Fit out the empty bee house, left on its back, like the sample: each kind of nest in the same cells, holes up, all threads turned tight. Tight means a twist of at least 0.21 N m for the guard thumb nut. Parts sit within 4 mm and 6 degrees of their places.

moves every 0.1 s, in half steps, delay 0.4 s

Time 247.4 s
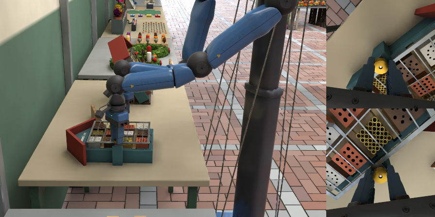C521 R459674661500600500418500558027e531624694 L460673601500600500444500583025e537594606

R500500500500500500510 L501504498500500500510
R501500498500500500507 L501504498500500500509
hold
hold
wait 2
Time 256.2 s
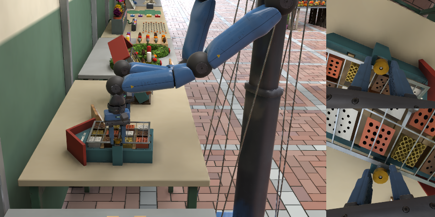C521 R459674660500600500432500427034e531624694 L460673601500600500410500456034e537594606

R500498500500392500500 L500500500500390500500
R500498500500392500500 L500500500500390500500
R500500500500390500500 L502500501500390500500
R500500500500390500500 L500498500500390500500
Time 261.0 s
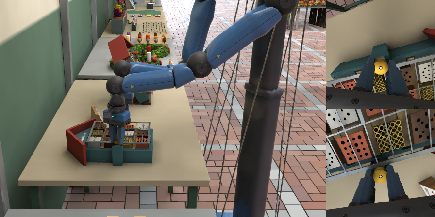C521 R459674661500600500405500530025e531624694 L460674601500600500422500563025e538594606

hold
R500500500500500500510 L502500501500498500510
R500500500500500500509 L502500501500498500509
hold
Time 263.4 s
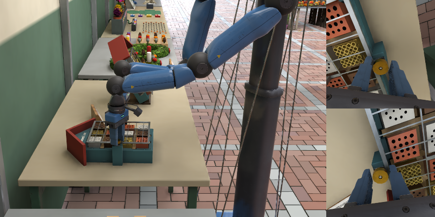C521 R460674660500600500499500400034e532624694 L460674601500600500463500407034e538595606

R500500500502390501500 L502500501500390500500
R500498500502390501500 L502500501500390500500
R500498500500390500500 L500500500500392500500
R500500500500390500500 L500500500500392500500
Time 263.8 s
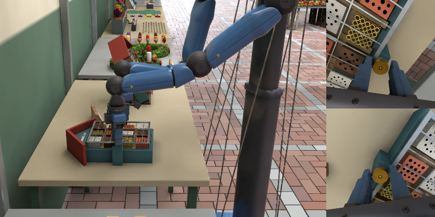C521 R459674660500600499574500433034e532624695 L460674601500600500545500411034e537594606

R502500501500392500500 L500498500500390500500
R502500501500390500500 L500498500500390500500
R500500500500390500500 L500500500498390499500
R500500500500390500500 L500500500498390499500
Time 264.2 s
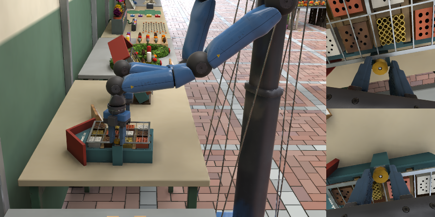C521 R459674660500600500598500522034e531624694 L460674601500600500599500484034e537594606

R500498500500390500500 L500498500500390500500
R500498500500398500466 L502500501500398500466
R500500500499438502500 L502500501500438500500
R500500500499480502500 L500500500500480500500
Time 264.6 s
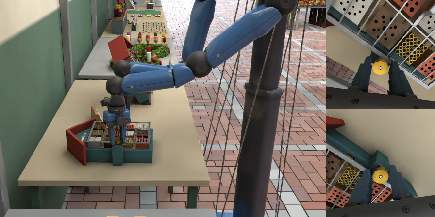C521 R459674660500600500557500582034e531624694 L460674601501600500583500556034e537594606

hold
hold
hold
R502500501500508500500 L500500500500508500500
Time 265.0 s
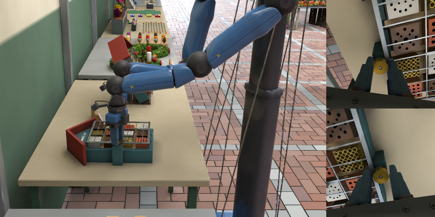C521 R459674660500600500502500600034e532624694 L460674601500600500537499593025e537594606

R502500501500546500500 L500500500500546500500
R502500501500588500500 L502500501500588500500
R500500500500606500500 L502500501500606500500
R500500500500610500500 L502500501500610500500
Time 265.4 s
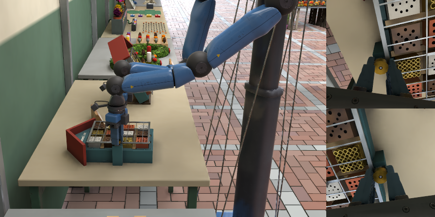C521 R459674660500600500504500600025e532624694 L460674601500600500540500592025e537594606

R500500500498610499500 L502500501502610501500
R500500500498610499500 L502500501502610501500
R500500500500610500500 L502500501500610500500
R500500500500610500500 L502500501500610500500
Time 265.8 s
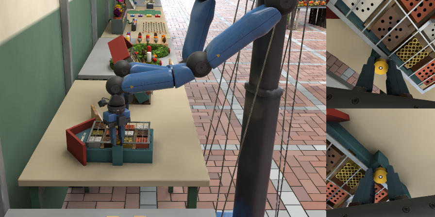C521 R459674661500600500571500570025e532624694 L460674601500600500592500540025e537594606

R500500500500610500500 L502500501500610500500
R500500500500610500500 L502500501500610500500
R500500500500610500500 L502500501502610501500
R500500500500610500500 L502500501502610501500
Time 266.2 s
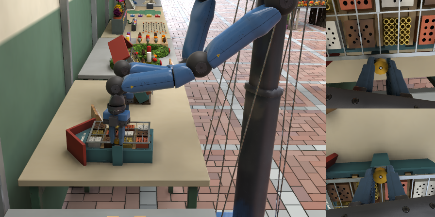C521 R459674661500600500600500504025e531624694 L460674601500600500595500467025e537594606

R500500500500610500500 L502500501500610500500
R500500500500608500500 L502500501500608500500
R500500500500610500500 L503500499501610498500
R500500500500610500500 L503500499501610498500
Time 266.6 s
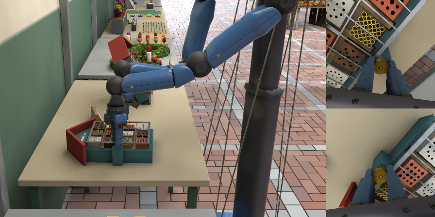C521 R459674661500600500569500427025e531624694 L460674601500600500538500408025e537594606

R500500500500610500500 L503500499500610500500
R500500500500610500500 L503500499500610500500
R500500500499610502500 L503500499500608500500
R500500500499610502500 L503500499500610500500
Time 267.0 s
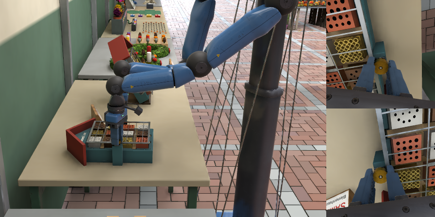C521 R459674660500600500481500402025e531624694 L460674601500600500447500415025e537594606

R500500500500608500500 L503500499501610498500
R500500500500610500500 L503500499501610498500
R500500500500610500500 L503500499500610500500
R500500500500610500500 L503500499500610500500
